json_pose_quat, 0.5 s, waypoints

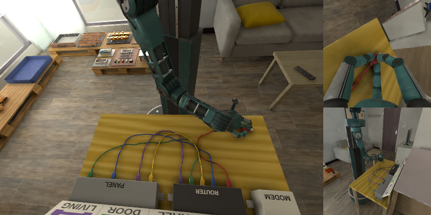R 5 464 20, -39 69 -61, 60 69 39, 12, tips 0 -16 152, 7 4 153, -16 9 152. Base. Camera 454 368 684, -42 -39 -82, -57 82 -10
{"arm": {"position": [0.005, 0.464, 0.020], "rotation": [0.310, -0.236, -0.867, -0.312], "gripper": 0.012, "thumb": [0.000, -0.016, 0.152], "index": [0.007, 0.004, 0.153], "middle": [-0.016, 0.009, 0.152]}, "base": [0.000, 0.000, 0.000]}

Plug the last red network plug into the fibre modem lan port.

{"arm": {"position": [0.005, 0.464, 0.019], "rotation": [0.309, -0.236, -0.867, -0.311], "gripper": 0.000, "thumb": [0.000, -0.008, 0.149], "index": [-0.002, -0.002, 0.147], "middle": [-0.005, 0.002, 0.148]}}
